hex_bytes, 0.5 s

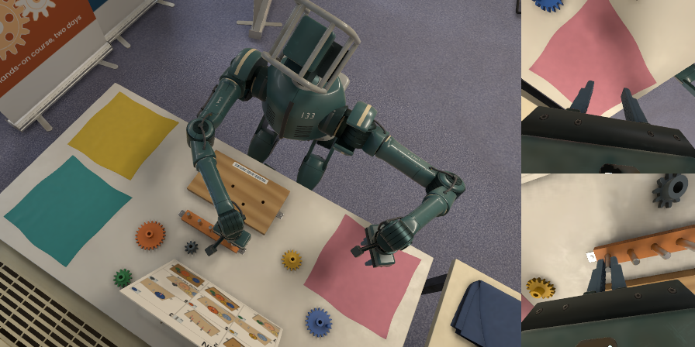R -29 1100 271, 1 100 0, -86 1 51, 11. L 383 1000 215, -1 100 0, -8 0 100, 50. Base. Camera 1955, 5 90 43, 100 -6 0

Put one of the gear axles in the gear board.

7A37F5663800800800FFF8008008008008008008BA800800800
